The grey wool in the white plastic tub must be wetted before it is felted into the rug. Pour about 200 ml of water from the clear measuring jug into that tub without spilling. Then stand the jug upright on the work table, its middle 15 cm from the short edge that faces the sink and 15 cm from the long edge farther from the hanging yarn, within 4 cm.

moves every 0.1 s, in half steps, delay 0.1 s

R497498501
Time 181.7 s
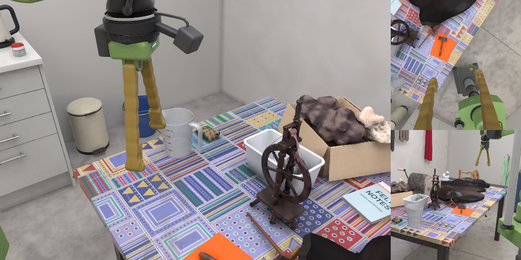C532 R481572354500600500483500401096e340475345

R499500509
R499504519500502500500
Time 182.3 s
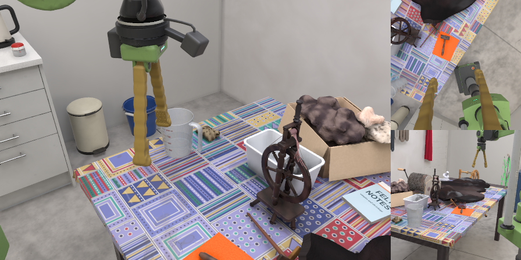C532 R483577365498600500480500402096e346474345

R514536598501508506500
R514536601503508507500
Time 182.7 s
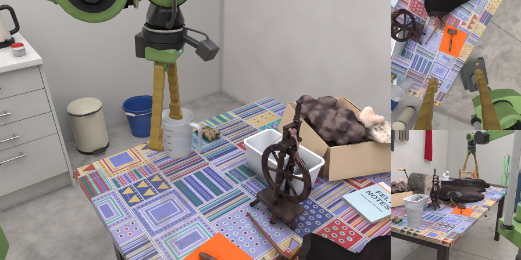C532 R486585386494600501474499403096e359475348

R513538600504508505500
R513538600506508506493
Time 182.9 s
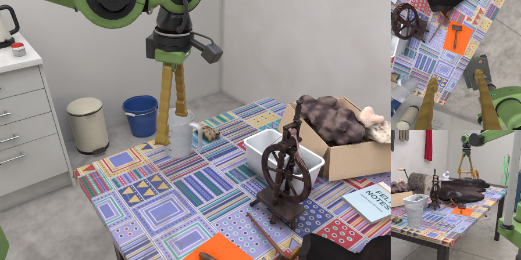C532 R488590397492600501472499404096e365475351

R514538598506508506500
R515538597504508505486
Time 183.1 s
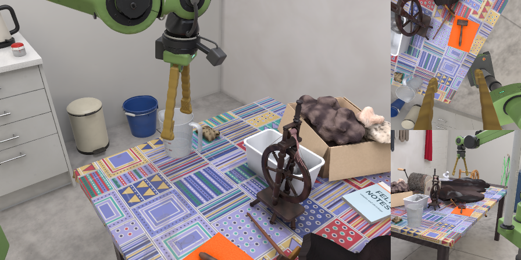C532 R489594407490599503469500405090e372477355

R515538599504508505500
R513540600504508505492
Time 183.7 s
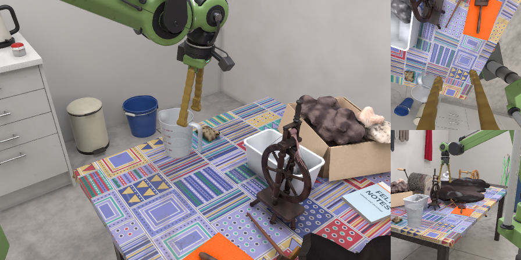C532 R494607438484598506461499408067e392484370

R514538601506508506500
R514538601506508506490
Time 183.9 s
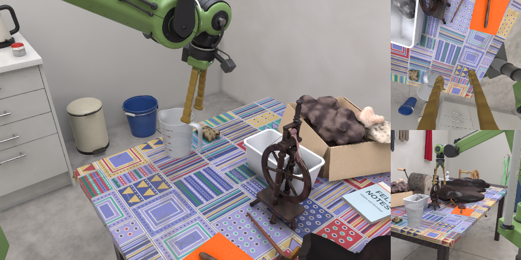C532 R496611449482598507458499409060e398488376

R515538599504508505500
R512538597504508505490
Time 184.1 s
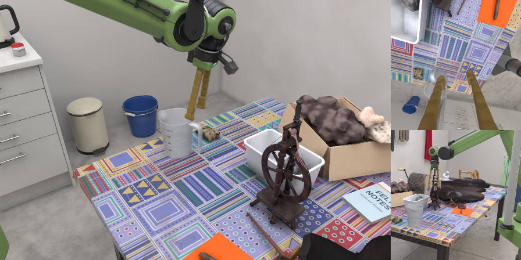C532 R498615459480598509456499410053e403492382

R514540598504508505500
R513540595505508503500
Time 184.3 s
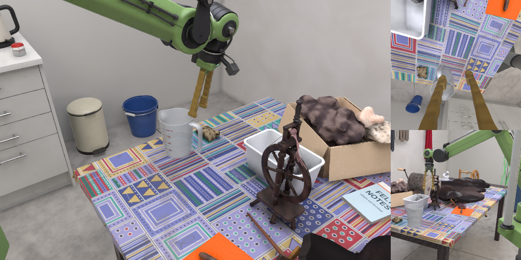C532 R499620470478597510453499412046e408497388

R510540589505506503500
R506538574503506502500
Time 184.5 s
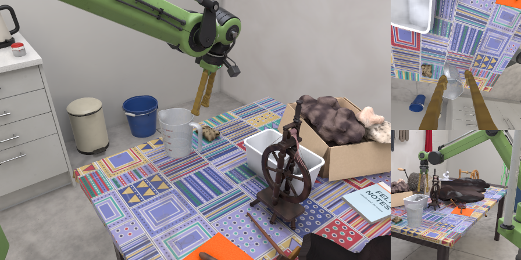C532 R500624479477597512451499413046e412502394

R503532553503504502500
R498524532
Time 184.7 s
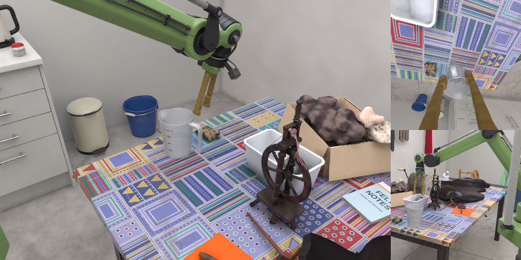C532 R501628486476596513450499414046e415506398

R496514514
hold
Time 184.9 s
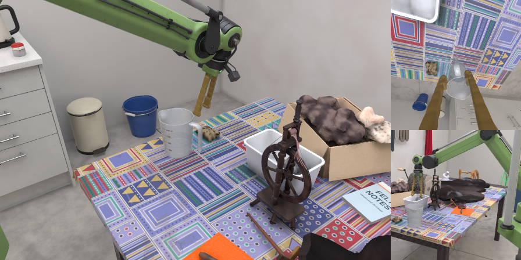C532 R501630487476596514450500414046e416507399

hold
hold
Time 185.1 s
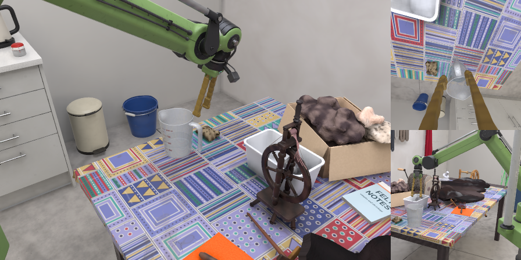C532 R501630487476596514450500414046e416507399

hold
hold
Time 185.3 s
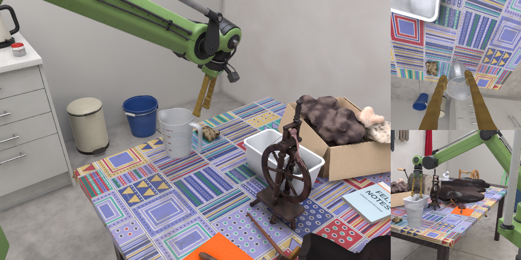C532 R501630487476596514450500414046e416507399

hold
R497496501
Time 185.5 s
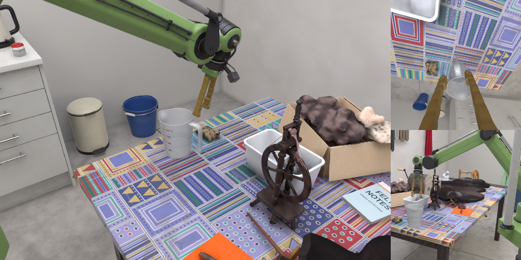C532 R501630487476596514450500414046e416507399

hold
hold
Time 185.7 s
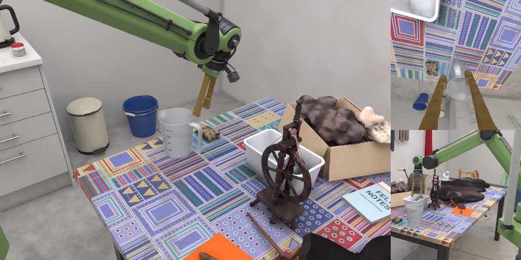C532 R501630487476596514450500414046e416507399

hold
R493506500500502500500
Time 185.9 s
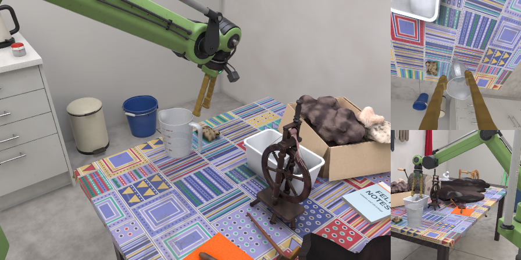C532 R501630487476596514450500414046e416507399

R486516500
R477532502500502500500
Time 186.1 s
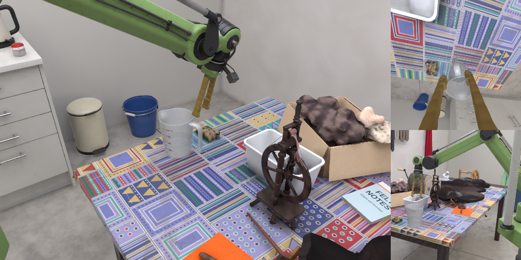C532 R500632487476596514449500414046e415507399

R476546503
R477556506
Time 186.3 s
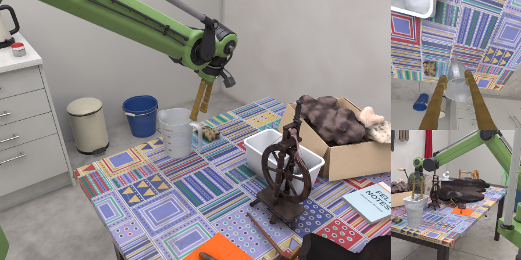C532 R497637487476596514448500414046e416508400

R480560508
R482552509
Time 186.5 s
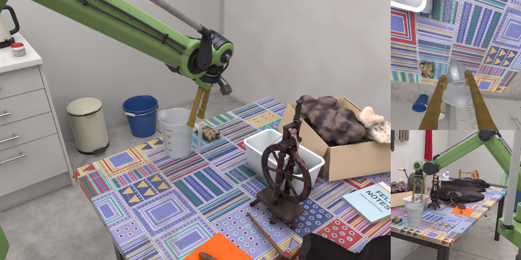C532 R495643488476596514448500414046e417510402

R487542508500502500492
R489530505
